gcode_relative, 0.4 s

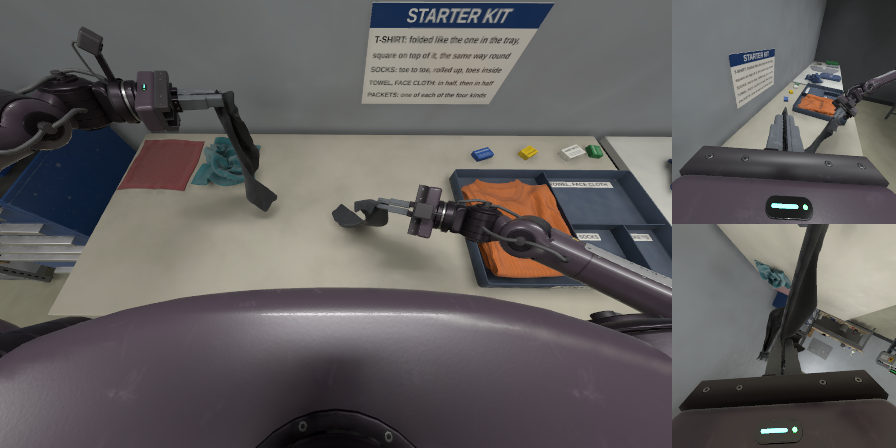R 405 -112 254, 37 90 -22, -83 21 -52, 2. L 534 234 434, 34 -92 -19, -94 -34 0, 3. Base. Head 0 63. Camera 117 0 714, 45 0 -89, 0 -100 0

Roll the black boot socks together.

T1 G91 G1 X30.8 Y-28.9 Z54.8 A6.1 B8.9 C-4.3 S0.0
T2 G91 G1 X3.2 Y-3.5 Z-0.3 A0.6 B0.1 C-4.3 S1.9
